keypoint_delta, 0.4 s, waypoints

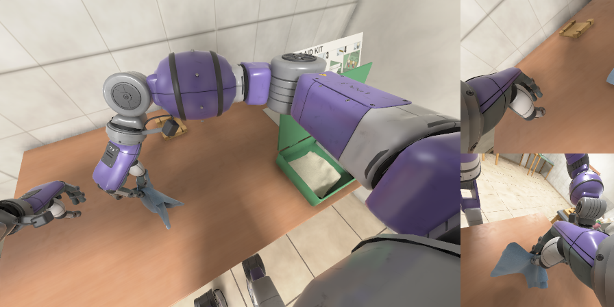R -214 373 157, 0 100 0, -56 0 -83, 0, tips 15 38 125, 25 49 125, 6 50 126, -10 43 56. L -418 462 147, 0 100 0, 35 0 -93, 22, tips 15 -28 124, 24 -65 125, 6 -65 126, -10 -40 66. Base. Head -25 55. Camera 544, 0 82 57, 100 0 0

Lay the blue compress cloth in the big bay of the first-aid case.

R501500501500500501500500501t502520493i497491496m500492496r500500500 L502500499500500499496499507t500501500i500499500r500500500 B485450434 E500500
